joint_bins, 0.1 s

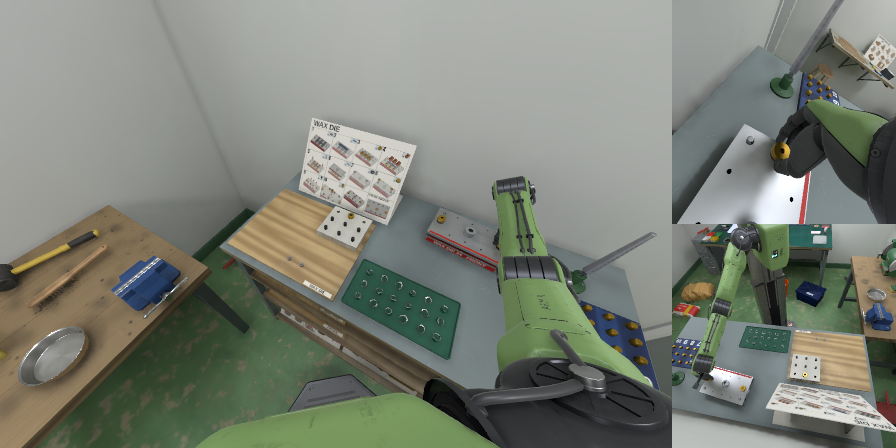R joints 39 41 46 -100 107, 452 -615 72, 10 3 -99, -73 -68 -9, 22, tips 12 26 125, 24 64 125, 6 63 125, -11 43 56. Torso joints 775. Base. Camera 126 -13 675, 63 -10 -77, -15 -99 0

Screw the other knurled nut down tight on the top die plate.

128 128 128 128 128 72 128 126 128 128 129 128 128 129 128 128 128 128 128 128 128 128
